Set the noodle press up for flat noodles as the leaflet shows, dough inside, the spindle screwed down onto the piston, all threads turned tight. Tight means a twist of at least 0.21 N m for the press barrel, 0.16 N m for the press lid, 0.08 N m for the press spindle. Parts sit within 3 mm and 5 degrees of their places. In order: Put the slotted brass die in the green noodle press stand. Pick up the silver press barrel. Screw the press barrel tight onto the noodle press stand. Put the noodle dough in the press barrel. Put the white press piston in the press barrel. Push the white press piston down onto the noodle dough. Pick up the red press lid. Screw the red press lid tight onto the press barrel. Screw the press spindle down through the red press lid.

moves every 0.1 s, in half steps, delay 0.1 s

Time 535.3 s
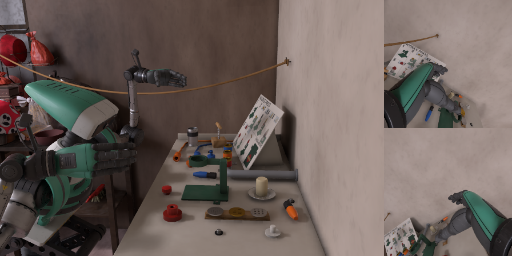C515 R450565451563518576577477441096t515488623i521606624m504606625r487607622l472604602e364640420 L479547607544529415410513458096t515512623i521394624m504394625r487393622l472396602e424618661

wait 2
Li501500500r500511501l500502501
Li502500500m501500500r500542494l502524507
Li502500500m502500500r502563467l506554496
Lr503549448l507560468
Ll505537455
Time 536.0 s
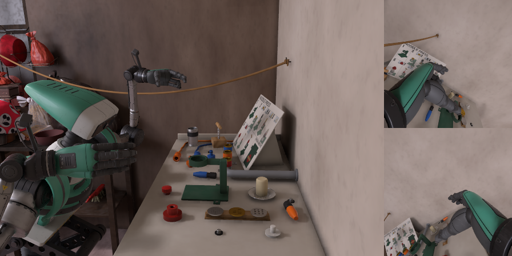C515 R450565451563518576577477441096t515488623i521606624m504606625r487607622l472604602e364640420 L479547607544529415410513458096t515512623i523395624m505394625r489451601l476440605e424618661

Ll501510466
hold
Lr500500498l500498495
Lr500499496l501499497
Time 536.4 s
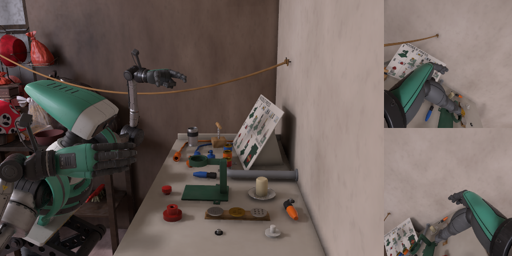C515 R450565451563518576577477441096t515488623i521606624m504606625r487607622l472604602e364640420 L479547607544529415410513458096t515512623i523394624m506394625r490461570l478462563e424618661

Ri501500500r500489501l500498501
Ri502500500m501500500r500458494l502476507 Lr500500498l500500499
Rm502500500r502437467l506446496 Lr500500499
Rm502500500r503451448l507440468
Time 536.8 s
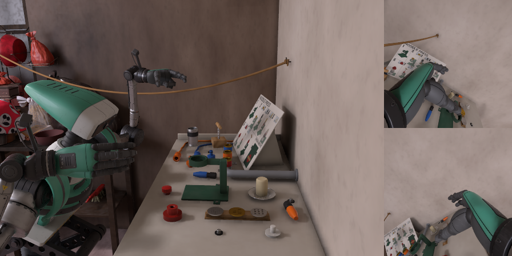C515 R450565451563518576577477441096t515488623i523605624m505606625r487575619l473587608e364640420 L479547607544529415410513458096t515512623i523394624m506394625r490460567l479461560e424618661

Ri501500500r502479458l505463455
Rl501490466
hold
Rr500500498l500502495
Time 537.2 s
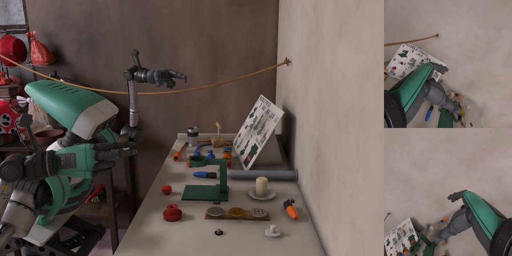C515 R450565451563518576577477441096t515488623i524605624m506606625r490539570l478538564e364640420 L479547607544529415410513458096t515512623i523394624m506394625r490460566l479461560e424618661

Rr500500498l500501497 B503500506
Rr500500498l501500498 B511499520
Rr500500498 B520499538
B526499550
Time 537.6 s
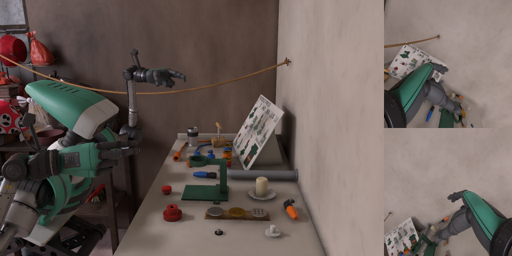C515 R456565454560518578580477444096t515488623i524605624m506606625r490539568l479539560e376639420 L478546612548528417412513454096t515512623i523394624m506394625r490460566l479461560e421618664

B528500552
Rr500501499 B524500544
B515500529
hold
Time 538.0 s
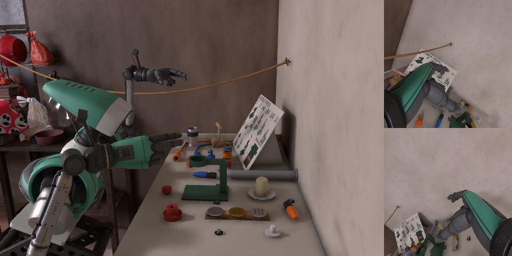C515 R480565468548518586587477456096t515488623i524605624m506606625r490540567l479539560e402639422 L480547627559529424419513442096t515512623i523394624m506394625r490460566l479461560e415618670

hold
hold
R500500500 L500500500
hold
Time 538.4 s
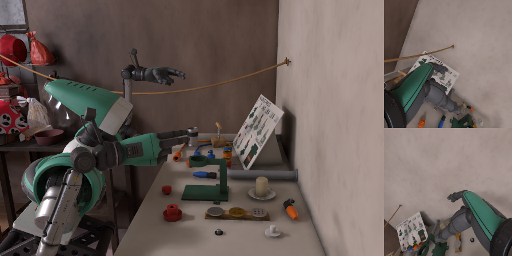C515 R480565468547518586587477457096t515488623i524605624m506606625r490540567l479539560e401639422 L478547628560528425420513442096t515512623i523394624m506394625r490460566l479461560e415618670

hold
hold
hold
hold
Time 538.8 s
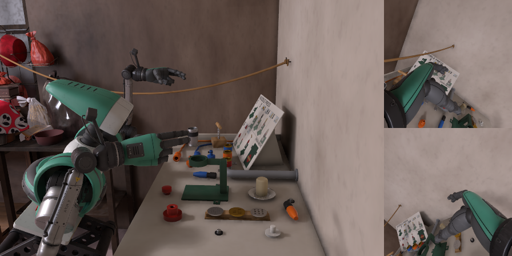C515 R480565469547518586587477457096t515488623i524605624m506606625r490540567l479539560e402639422 L479547628559529425420513442096t515512623i523394624m506394625r490460566l479461560e415618670

hold
R497490500 L497490500
R493474501500500497500e511486504 L492474499500500497500e494478500
R492458499e515474508 L490458501e492464496
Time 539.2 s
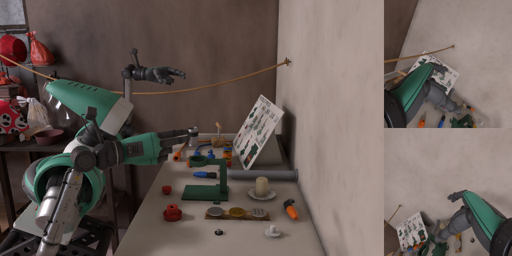C515 R480563469547518586587477457096t515488623i524605624m506606625r490540567l479539560e403638422 L479544628560528425420513442096t515512623i523394624m506394625r490460566l479461560e414616670

R492446499e511458507 L490446501e487450498
R494452500e505456506 L494452500e487452498
R500458500e498458507 L500458500e489456496
R503462500e496460508 L506460500e492460494
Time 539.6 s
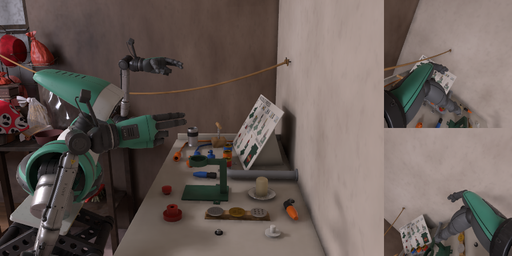C515 R479551469547517586587476457096t515488623i524605624m506606625r490540567l479539560e404629424 L477533628560528425420514442096t515512623i523394624m506394625r490460566l479461560e411605669

R503462500e496460508 L503462500e493462495
R503464500e496462508 L503464500e492462494
R504466499e498464510 L506464500e490462495
R506472500e499470514 L507472499e494470492
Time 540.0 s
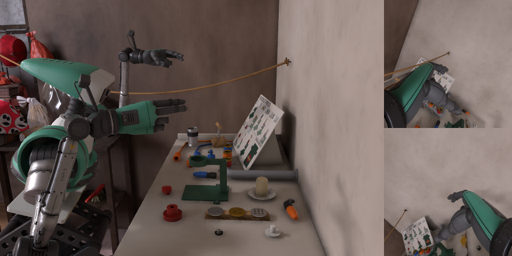C515 R479543469547517586587476457096t515488623i524605624m506606625r490540567l479539560e404620425 L478525628560528425420514442096t515512623i523394624m506394625r490460566l479461560e409596668

R506488500500500503500e499484517 L508488501500500503500e499486490
R506500500e502496512 L506502500
hold
L503500500
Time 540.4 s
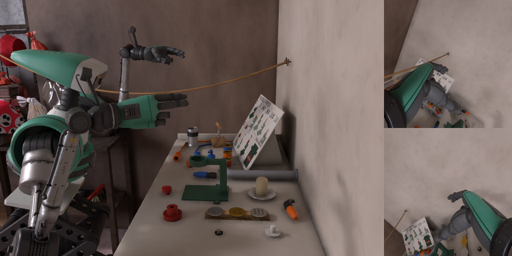C515 R480542469547518586588477457096t515488623i524605624m506606625r490540567l479539560e404618428 L479524628559529425420513442096t515512623i523394624m506394625r490460566l479461560e410595667

hold
hold
R506500500489500493500
R517506501477498485500t500501500i500499500m500499500
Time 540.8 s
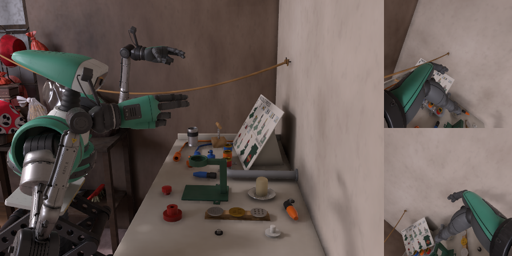C515 R481542469547520586587474458096t515488623i524605624m506606625r490540567l479539560e404618428 L479524628559529425420513442096t515512623i523394624m506394625r490460566l479461560e409595667

R531514503459494477500
R539518503444490471500t500502501i500499501m500498500
R541520502436488470500
R539522503433486473500t500502501i500499501m500498500
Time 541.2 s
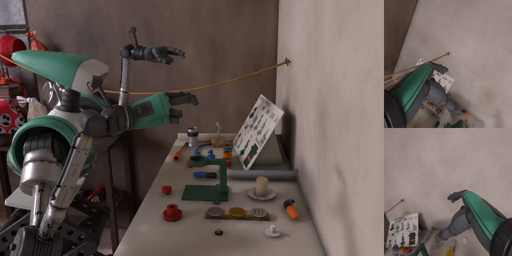C515 R488546469547538579582449476096t515489623i524604625m506605625r490540567l479539560e405617427 L479524628559529425420513442096t515512623i523394624m506394625r490460566l479461560e409595667

R537522503431482474500
R535524502433478476500i500498501m500498500
R533526501432476479500
R531526503431474480500t500501500i500499500m500498500
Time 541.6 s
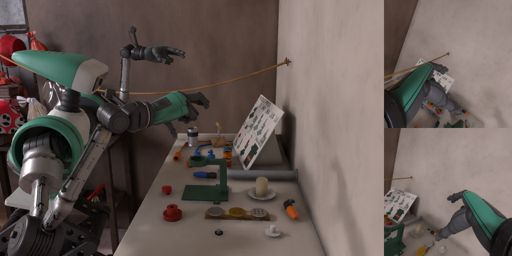C515 R497553469547568557569432525096t515491624i524602626m506603625r490540567l479539560e409604422 L479524628559529425420513442096t515512623i523394624m506394625r490460566l479461560e409595667

R531528503432472481500t500504501i500501500m500498500r500500499
R530530501435470485500t500509502i500498501m500496501r500500497l500501498e520432486
R530534501434466487500t500502500i500499500m500499500r500500499l500501500e534446497
R531538503436464489500t500505501i500496501m500497500r500500499l500500499e554468512
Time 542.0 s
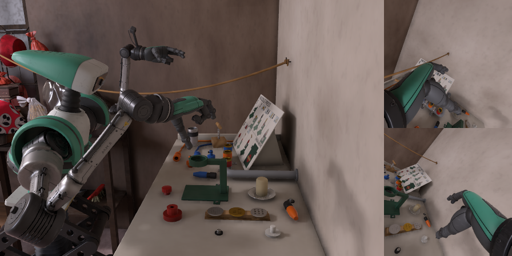C515 R504561468546584529549449571087t515498625i523600626m506599626r490540565l479539559e414590419 L479524628559529425420513442096t515512623i523394624m506394625r490460566l479461560e409595667

R532542504436464489500t500497499i500500499m500500499r500500501l500500501e567490524
R535550507436462489500t500499499m500498500e570496530
R539562509438458489500
R542574509443458488500t500502499m500496500
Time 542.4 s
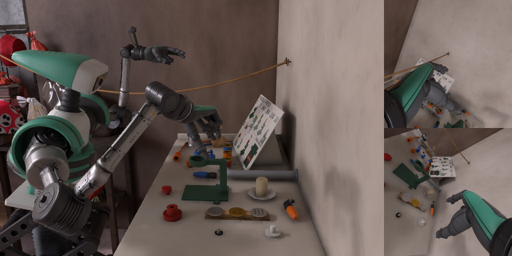C515 R512572469549587501521487597085t515496624i523595627m506598625r490540566l479539560e428589425 L479524628559529425420513442096t515512623i523394624m506394625r490460566l479461560e409595667

R545590517457464489500
R548602525474472491500t500504500i501501498m500496500
R547606537491486492500t500511501i500503499m500495500r500500499l500500499
R543602548506502495500t500504500i500506498m500498500r500500501l501500500
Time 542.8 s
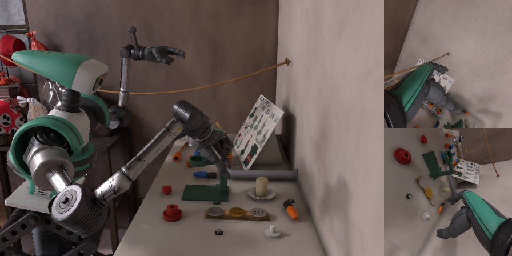C515 R522594474556583494500508600078t515502624i524596626m506593625r490540566l478539559e433595429 L479524628559529425420513442096t515512623i523394624m506394625r490460566l479461560e409595667

R536596561519516504500t500502500i500500499m500497500
R532588569527524516500t500501500i500492499m500497500r500500501
R531576574528528536500i500489500
R528564576525530555500t500507500i500500501m500497500r500500499
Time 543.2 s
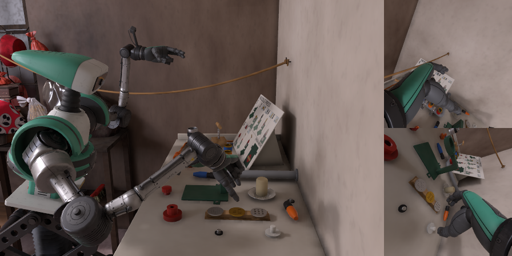C515 R529614488543590500516493599070t515505625i523591625m506589625r490540566l479539560e437605437 L479523628559529425420513442096t515512623i523394624m506394625r490460566l479461560e409595667

R523554580515530561500t501521498i500496501m500490499r500500497l500500498
R519548575506528557500t500501500i500498499m500497500r500501500l499500500
R513540552503518537500i500493499r500500501l500500501e541490549
R505530525500510518500
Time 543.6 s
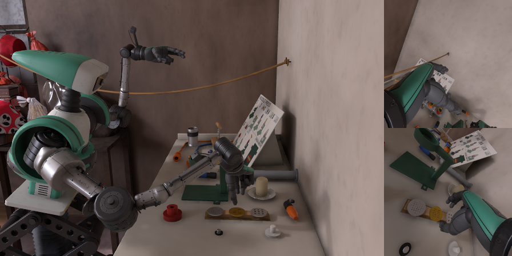C515 R532626504504600502536497593059t515512625i523588625m506584625r490540566l478539559e450604451 L479524628559529425420513442096t515512623i523394624m506394625r490460566l479461560e409595667

R500516506
hold
R500500500502500499500
R500498500
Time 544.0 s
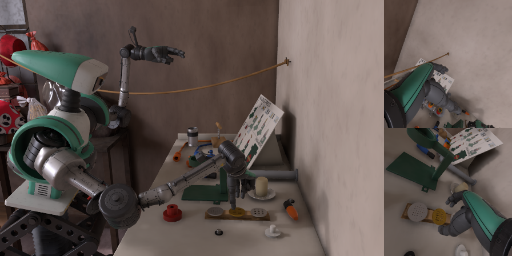C515 R532628505501600502538498592062t515508625i523585626m506585625r490540566l479539560e451604452 L479523628559529425420513442096t515512623i523394624m506394625r490460566l479461560e409595667

R500502500
R498518501
R498534501t500502500i500498500m500498500
R498540501t500503500i500499500r500500499l500500499
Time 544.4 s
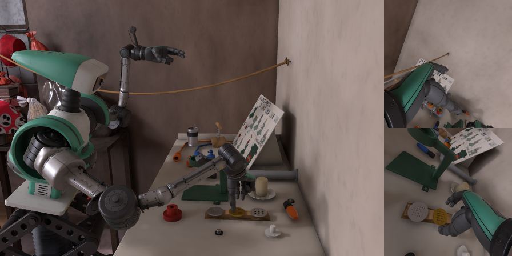C515 R532632505501600502538498592061t515509625i523585626m506585625r490540566l479539560e450606452 L479524628559529425420513442096t515512623i523394624m506394625r490460566l479461560e409595667

R498534501t500505500i500498500m500497500r500500497l500500497
R500520500t500503500i500496500m500496500r500501500l500499500
R500510500t500504500i500496500m500495500r500500501l500500501
Rt500504500i500495500m500495500
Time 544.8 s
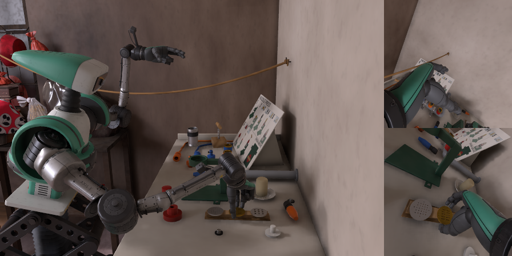C515 R532637505501600502538498592053t515513625i523581626m506580625r490540566l479539559e449608452 L479524628559529425420513442096t515512623i523394624m506394625r490460566l479461560e409595667

Rt500504500i500496500
Ri500499500m500499500
Rt500505499i500499499m500498499r500500497l501500497
R500496500 L498502501t500499500
R500480500500502500500t500506499i500497500m500496499r500500497 L498512507504498502500
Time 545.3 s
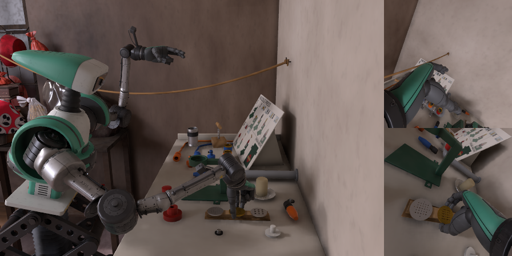C515 R532637505501600502538498592049t515515624i524579625m506579625r490540564l479539557e449608452 L479524628559529425420513442096t515512623i523394624m506394625r490460566l479461560e410595667

R500458500500506500500r500500497l500500498 L499526517512496505500t500498501i500502501m500502500
R498424504500526500500l500500498 L499546533532492513500
R495394512501546502500r500501498l500501498 L501564544548486520500t500497501i500504501m500502500
R488376523501562502500 L502570548558480525500t500495501i500502500
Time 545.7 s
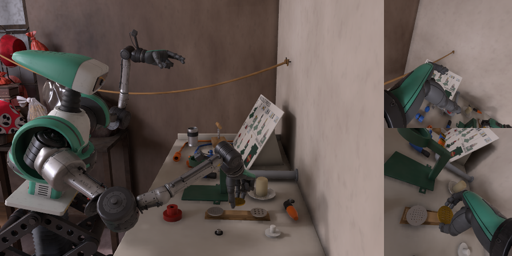C515 R532622506501600502555498584048t515515624i524578625m506578625r490540561l479540555e450604450 L479534635560549437422519440096t515510624i523397625m506396625r490460566l479461560e407596667

R481376537500572500500 L505570546564476527500t500490502i500503501m500503500r500500498l500500498
R473386552500578500500r499501498l500500499 L506568542567474527500t500499500i501501500m500504500r499500500l501500500
R465396564502580499500e534450531 L508568540566472525500t500494501i500505501r500500499l501500500
R452414580502580499500e541450552 L512574545563468522500t500501499i500500499r500500501l500500501
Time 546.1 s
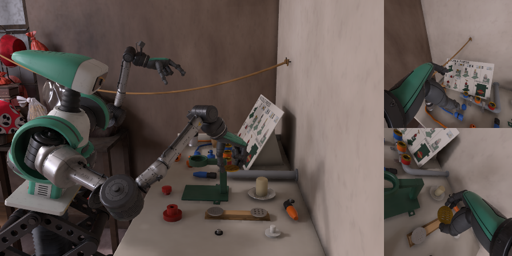C515 R526597516502600500591498540048t515515624i524578625m506578625r490541559l478540554e455594453 L480551646555582481429533439087t515504625i523403627m506399625r490460566l479461559e401593669

R441432592503580500500e547452578 L514582551558466519500t500498499i500498498m500505500
R432462602501576502500e544446586 L516590560542464512500t500500499i501495498
R427492606501568502500e536434583 L520596567522464505500t500497500i501499498m500505500
R428524597501558502500e523426567 L522596570507464499500t500497500i500500499m500501500
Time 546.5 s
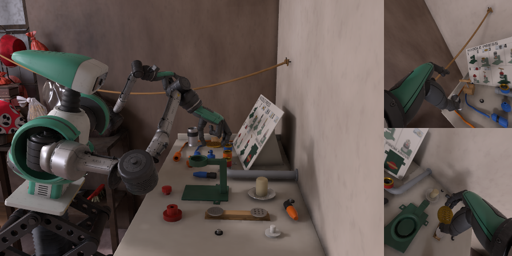C515 R511588537502600500599498485048t515515624i524578625m506578625r490541559l478540554e463582469 L483571661545587521441547434082t515501624i524404627m506404625r490460566l478461560e398602667

R436546580501546502500e511426551 L524596572498462494500t500487501i500499500m500505500r500500498l501500498
R459548548501530502500e503448529 L527594572490460495500t500498500i500497499m501502500r500500499l501500500
R480540520501516502500e500474513 L532594572484460500500t500498500i500504499m501505500r500500501
R494522505501506502500e500492503 L540588569473462518500m500504500r500500501l500500501
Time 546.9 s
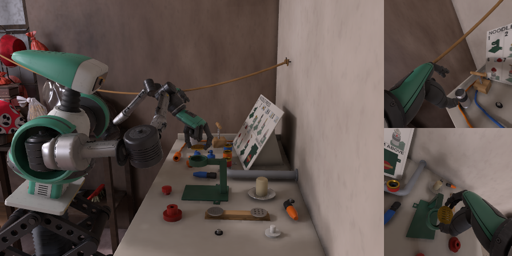C515 R502598548503600499592497461048t515515624i524578625m506578625r490541559l478540554e465571477 L488592677539588528463543417074t515495625i524404627m507408625r490460566l479461559e394610664

Re500498500 L542582569460462534500t500497500i500504498m500505500
L535574567458464538500i500506499e572442510
R500500500 L530566564463470537500t500490500i500502501m500505500r500500499l500500499e582474491
L526550546471480527500t500499500i500502500m500502500r500499500l501500500e571492482
